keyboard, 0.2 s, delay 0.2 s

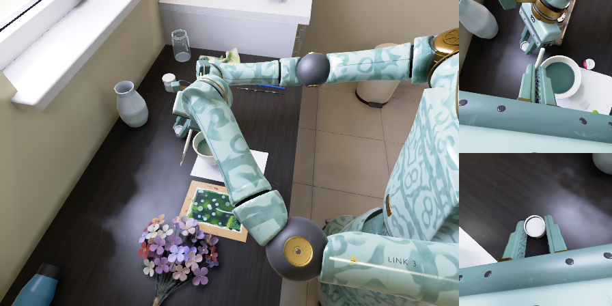R -171 672 591, -54 76 -36, -55 0 84, 28. L -93 505 491, -23 79 57, 94 34 -8, 4. Camera 696, -1 80 59, 100 1 0

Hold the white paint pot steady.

R> x2 L> a17 r5 w8 i7 q3 l2 x4
